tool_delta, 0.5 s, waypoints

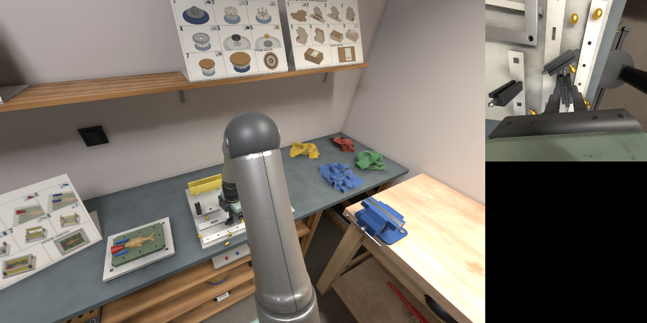R -39 681 512, -1 100 0, 62 1 -78, 21. Base. Camera 1603, 0 60 80, 100 0 0

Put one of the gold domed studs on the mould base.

R553516464499501500497 B500500500
